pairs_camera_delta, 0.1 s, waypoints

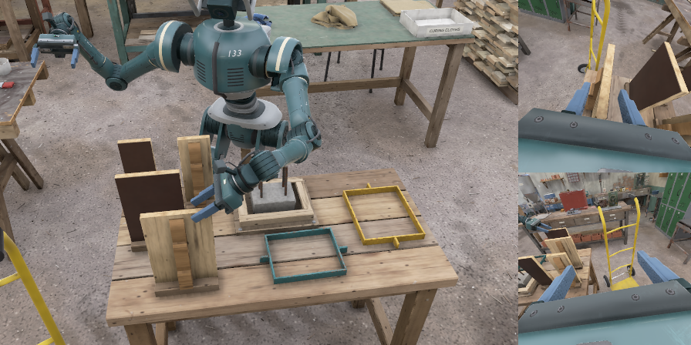R -666 -354 1470, 11 81 -57, -99 1 -16, 110. L -156 91 1135, -82 51 26, -14 -61 78, 50. Base. Camera 1063, -1 -78 -62

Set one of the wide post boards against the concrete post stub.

R: position x=+0 y=+0 z=+0 | L: position x=-18 y=+10 z=+6 rotation rx=+0.0 ry=-0.8 rz=-0.4 grip=+1 | base forward=+0 left=+0 turn_left=+0.0
